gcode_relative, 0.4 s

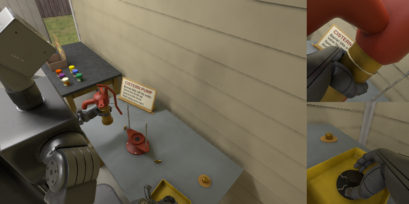R 341 -341 25, 51 19 -84, 51 -85 12, 43, tips 12 11 105, 20 67 106, 5 67 105, -8 34 52, -18 33 46. L 348 202 215, 73 -67 -12, -68 -73 0, 31, tips 12 -18 102, 16 -67 106, 4 -58 105, -10 -64 102, -25 -79 90. Base. Camera 83 -470 893, 51 56 -66, 76 -65 4

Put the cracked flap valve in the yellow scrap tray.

T1 G91 G1 X0.2 Y-0.1 Z4.8 A0.0 B0.0 C0.0 S44.1
T1 M100 (ring) 0.1 -0.8 2.7
T2 G91 G1 X0.0 Y0.0 Z0.0 A0.0 B0.0 C0.0 S16.6
